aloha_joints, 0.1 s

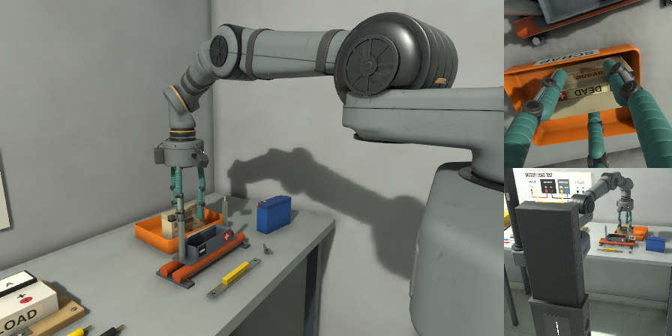R joints 14 2 74 45 -20 73 -62, 700 -172 875, -1 0 -100, -44 90 1, 56. Torso joints 826. Base. Camera 149 357 1167, 54 -82 -21, -84 -55 1
[0.240, 0.031, 1.285, 0.782, -0.350, 1.271, -1.084, 0.44, 0.826, 0.000, 0.000, 0.000]

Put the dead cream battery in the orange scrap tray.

[0.241, 0.030, 1.295, 0.771, -0.351, 1.275, -1.084, 0.56, 0.826, 0.000, 0.000, 0.000]
